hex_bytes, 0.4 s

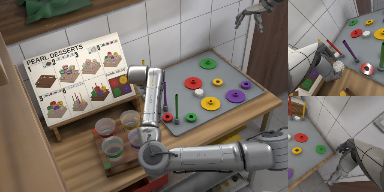R 455 865 1378, 0 100 0, -80 0 60, 104, tips 9 -10 133, 25 112 135, 6 113 135, -11 113 131. L -57 969 1054, -1 100 0, -13 0 -99, 26, tips 14 -21 134, 16 -79 135, 7 -47 74, -11 -44 66. Base. Camera 1112, -5 68 73, 100 8 0

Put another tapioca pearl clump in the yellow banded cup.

8057FD7FC80080080000080080080080080080080080080080080080060BC266BA8027FE5D0E47800800800800800800800800800800800800800800800
